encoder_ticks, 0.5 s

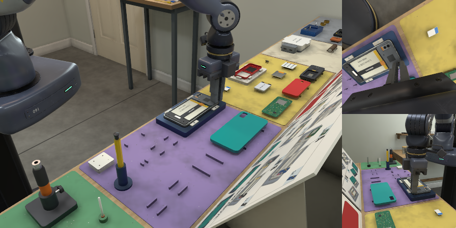R joints -26 59 68 -1 52 56, 555 242 39, 2 -1 -100, 48 88 -1, 8. Torso joints 545. Base. Camera 713 -456 449, -33 77 -55, 92 38 -1
1748,2723,2818,2032,2645,2685,8,545,0,0,2048

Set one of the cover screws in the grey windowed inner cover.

1746,2725,2820,2030,2640,2702,9,545,0,0,2048
